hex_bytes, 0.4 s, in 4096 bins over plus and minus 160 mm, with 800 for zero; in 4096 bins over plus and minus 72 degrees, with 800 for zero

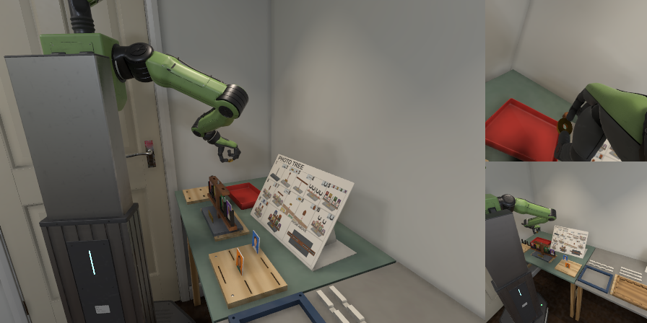R -65 336 1165, 11 99 10, 94 -14 30, 11, tips 18 28 107, 17 64 108, 6 44 63, -10 43 57. Base. Camera 558, -1 28 96, 100 3 0

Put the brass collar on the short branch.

7FB802801800800800FFF80080080080080080080080D7F480080080046C834744
